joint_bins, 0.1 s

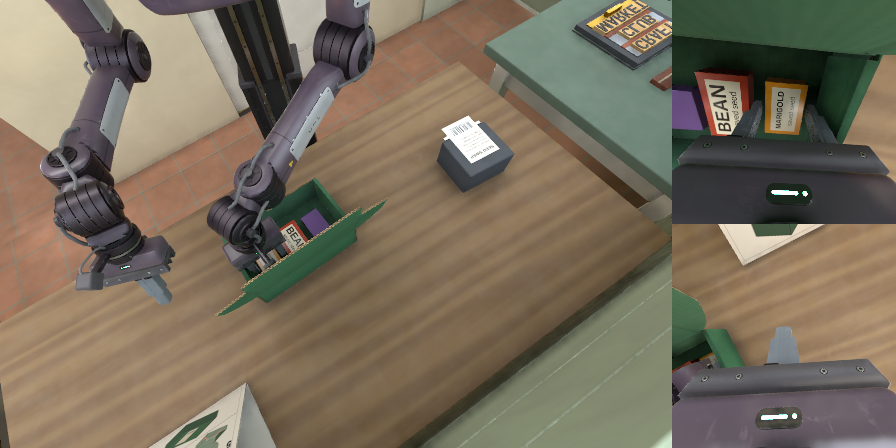R joints -14 5 7 111 -29 -69 23, 467 -244 142, 44 3 -90, 4 -100 -1, 0. L joints 9 -8 -43 69 -4 -81 72, 390 -73 27, 0 0 -100, 42 -91 0, 58. Torso joints 902. Base. Camera 663 103 732, -42 -1 -91, 17 98 -9

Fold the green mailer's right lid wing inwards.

122 127 129 134 130 134 129 1 129 132 121 142 131 117 131 135 128 128 128 128
